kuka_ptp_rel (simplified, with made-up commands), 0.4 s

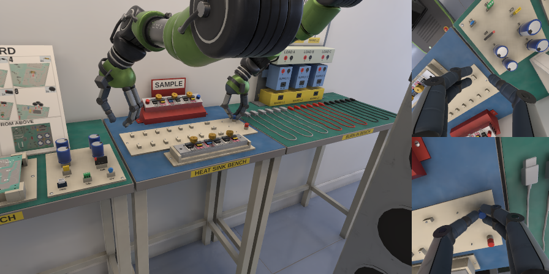R joints 1 32 26 47 -60 74, 591 -159 26, -1 0 -100, -17 -98 0, 3, tips 0 -11 145, 12 9 147, -12 10 147. L joints 3 -5 92 -30 -59 -129, 481 288 113, 0 0 -100, 71 70 0, 28, tips 0 23 146, 12 -22 146, -12 -22 147. Torso joints 829. Base. Camera -190 427 392, 77 -46 -43, -48 -87 7

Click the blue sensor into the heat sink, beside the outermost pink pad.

R: PTP_REL {A1 0.00, A2 0.04, A3 -0.09, A4 0.02, A5 0.03, A6 -0.03}
R: GRIP(0.0)
R: SET_thumb({thumb_x 0.0, thumb_y 1.0, thumb_z -1.1})
R: SET_index({index_x 0.0, index_y -1.8, index_z -0.7})
L: GRIP(28.8)
